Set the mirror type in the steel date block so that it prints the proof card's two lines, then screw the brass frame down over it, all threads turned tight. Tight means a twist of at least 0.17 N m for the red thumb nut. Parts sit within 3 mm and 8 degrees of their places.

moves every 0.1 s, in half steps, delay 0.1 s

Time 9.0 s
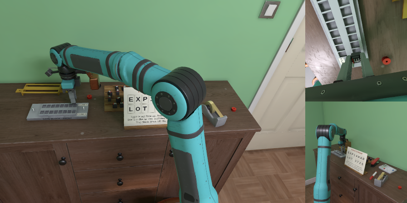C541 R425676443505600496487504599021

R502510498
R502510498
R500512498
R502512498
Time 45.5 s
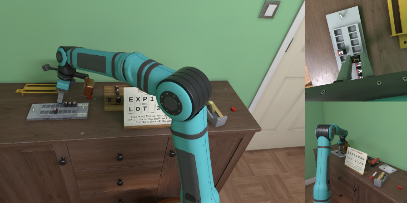C541 R409674441469595491485504599021

R502512498
R502512498
R500512498
R500510498
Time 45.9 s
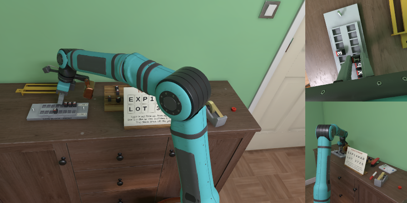C541 R409677441469595492486504599021

R500510498
R502510498
R502508498
R500504500
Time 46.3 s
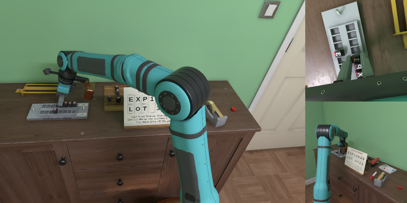C541 R409679441469595492486504599021

hold
hold
R500498500
R500500500503500505500
R502502498505500507500
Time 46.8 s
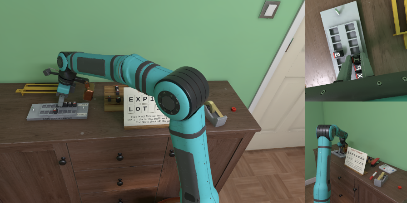C541 R409680441469595492486504599021

R504506499507500509500
R504506499505500507500
hold
R502498498502500502500
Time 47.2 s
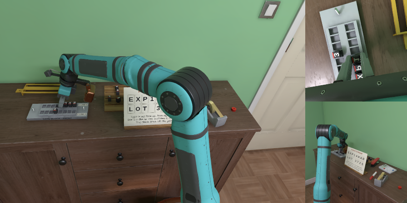C541 R409681441466594494486501599021

hold
hold
R502498498500500500510
hold
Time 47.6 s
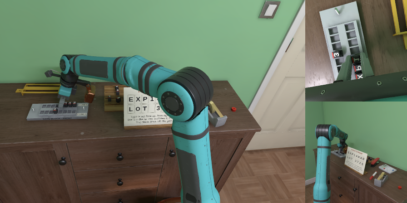C541 R409682441465593495486500599021

hold
hold
R502494498
R502480498
R502460498502498500500
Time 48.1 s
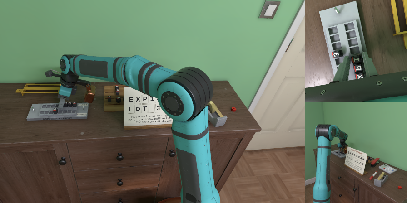C541 R409682441465593495486500599031

R514428504506490499500
R529402510512480498500
R559398525521460495500
R585414536530442493500
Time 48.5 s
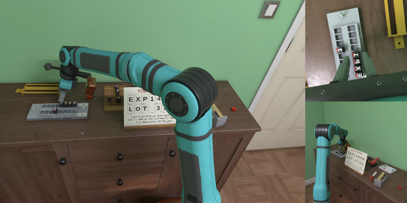C541 R411672442466594496481497598031

R604442546535430490500
R614462551538426490500
R619480553536424486500
R620490554536424485500
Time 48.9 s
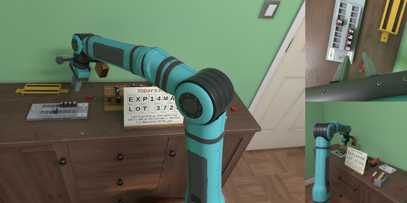C541 R429660451471596503442480579031

R621496555534424481500
R622498553535424482500
R621498554532424480500
R621498553530422480500
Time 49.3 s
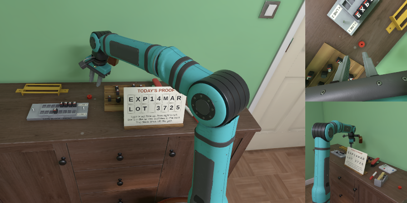C541 R449660460478597510412475540031

R621504555528422477500
R619512554527424475500
R616528551526426475500
R605542546525430475500
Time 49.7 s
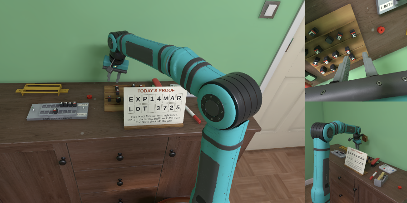C541 R467661469483597516401483498031

R582562536517444478500
R556570524512462485500
R532564511507480492500
R516548504
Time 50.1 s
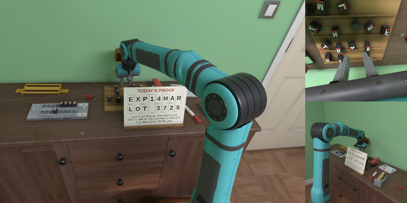C541 R483672476489597523408499461031

R507526499
hold
R501500498500500500500
hold
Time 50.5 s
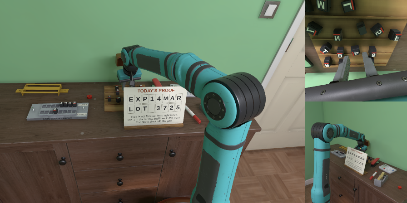C541 R484677476489597524409500459031

hold
hold
R503506499
R503516499
R503526499
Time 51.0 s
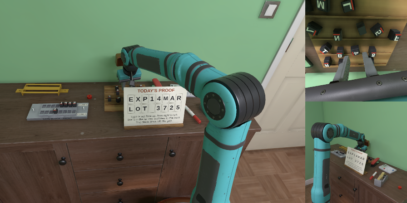C541 R484677476489597524409500459031

R501528498
R502524496
R501518498
hold
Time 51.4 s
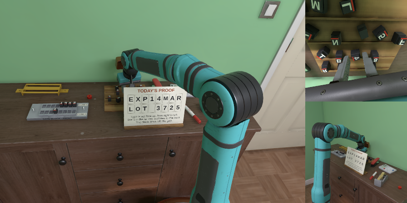C541 R484682476489597523409500459031

R503504499
hold
R503498499500500500469
R501498498
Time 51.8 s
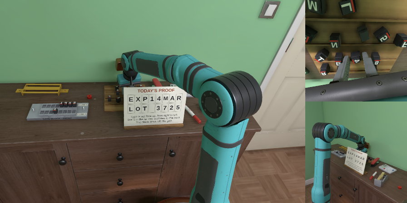C541 R484683476489597524409500459031

hold
hold
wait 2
R501478498
R501454498
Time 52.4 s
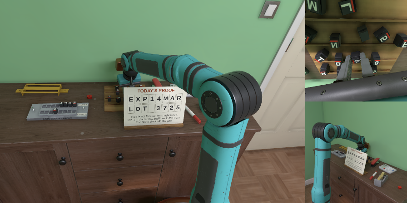C541 R484684476489597524409500459021

R492416494500506500500
R477392487497518501500
R447392472492540499500
R419410460487560499500
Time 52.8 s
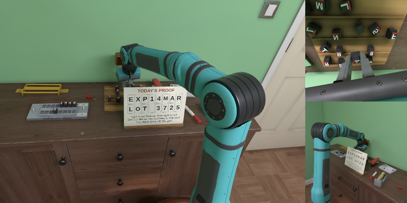C541 R482673476490597524407500462021

R394440451486574497500
R383464446488580497500
R378482443490584497500
R378492440492584496500
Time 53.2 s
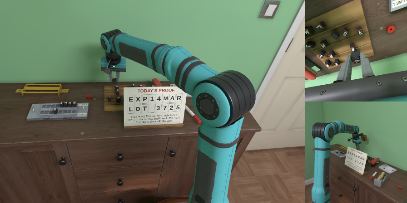C541 R466660468500598519400499501021

R377496441493584495500
R379498441496584493500
R378498443499584492500
R378498442501584490500
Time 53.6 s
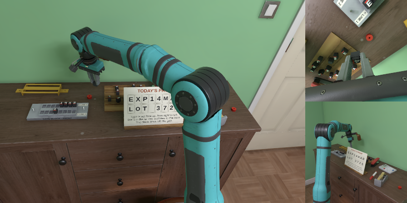C541 R445660459511599512413503549021

R379500443503584490500
R380504443505584487500
R382516445506580487500
R389532447509574486500
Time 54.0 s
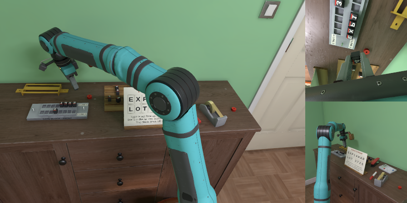C541 R424660449522597506447506585021

R412552457507558490500
R439564469504540493500
R467560484503522497500
R485546491
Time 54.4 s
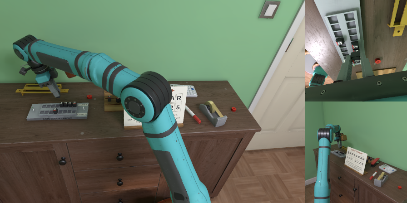C541 R407668441530595501482505598021

R497526495
hold
hold
hold
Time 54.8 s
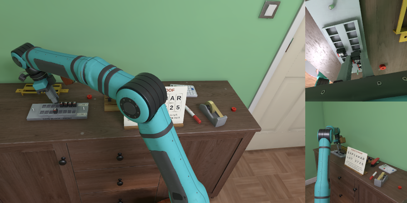C541 R405674440531595500487504599021

R502498498
R502502498
R502506498
R500510500
R500510500
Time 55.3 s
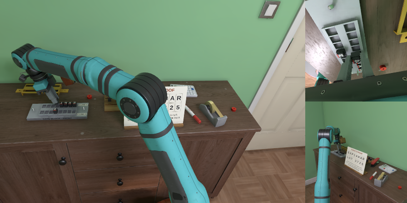C541 R405675440531595500486504599021

R500512498
R502510498
R502510498
R502510498
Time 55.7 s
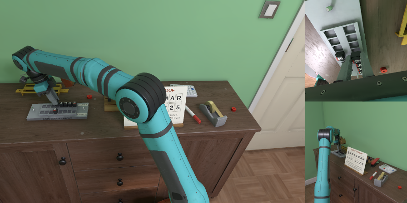C541 R405678441531595500486504599021

R502510498
R502508498
R500504500
hold
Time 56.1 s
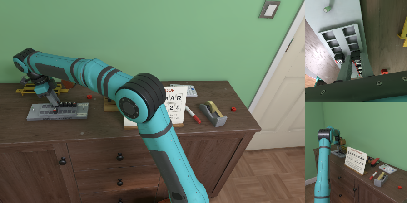C541 R405680441531595500486504599021

R498498502
R500498500
R500502500501500504500
R502504498505500507500
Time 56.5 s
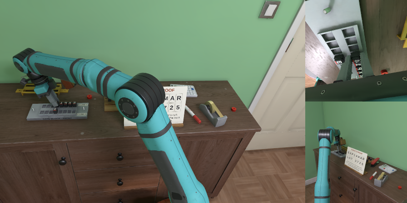C541 R405680441531595500486505599021

R502508498507500509500
R502506498507500507500
hold
R502500498502500502500
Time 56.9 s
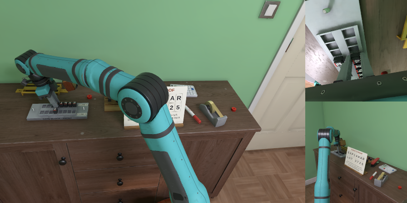C541 R405682441527596503486501599021

hold
hold
R502496498500500500510
hold
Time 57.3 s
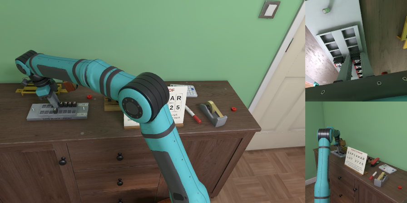C541 R405682441526597503486500599023

hold
R502482498
R502462498
R516428500502500502500
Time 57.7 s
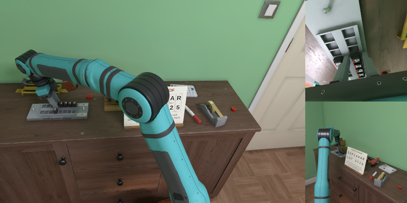C541 R405681441526596503486501599031

R534400503
R572394506499500506500
R605408511499500508500
R633438515498502512500
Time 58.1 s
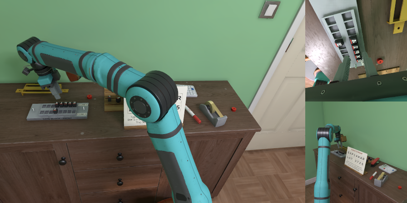C541 R412666442524597503486500599031

R649462517498502512500
R655482518498502512500
R655492519499502510500
R655496519501502510500
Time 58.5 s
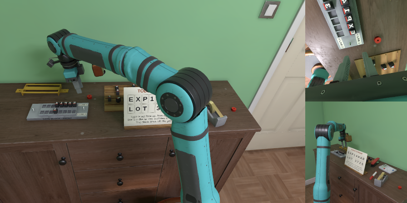C541 R437660445517599502487500599031

R657496519501502510500
R657496518500502512500
R657498520499502512500
R657502519499502512500
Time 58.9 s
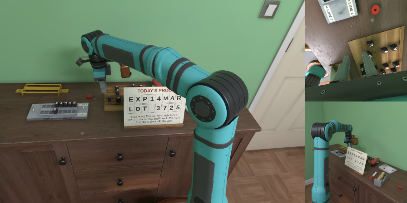C541 R463660449510600501488500599031

R657506520499502510500
R649522517499502510500
R637540515499502508500
R607562512499502506500
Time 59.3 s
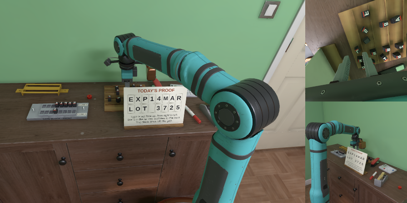C541 R489662452503600500489500599031

R574574508
R540568504
R518554502500500500500
R506532501
